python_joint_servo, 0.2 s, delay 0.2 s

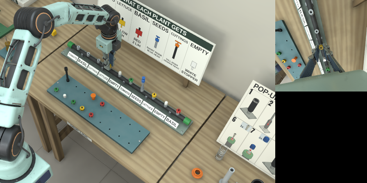R joints -27 55 -29 76 29 56 82, 622 100 74, 0 0 -100, 100 1 0, 17. Torso joints 417. Base. Camera -144 -575 1290, 49 33 -81, 62 -78 6
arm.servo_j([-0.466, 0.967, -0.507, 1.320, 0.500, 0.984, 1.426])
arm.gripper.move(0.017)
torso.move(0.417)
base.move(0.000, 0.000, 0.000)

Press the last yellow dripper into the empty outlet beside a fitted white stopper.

arm.servo_j([-0.460, 1.000, -0.497, 1.310, 0.506, 0.965, 1.426])
arm.gripper.move(0.000)
torso.move(0.416)
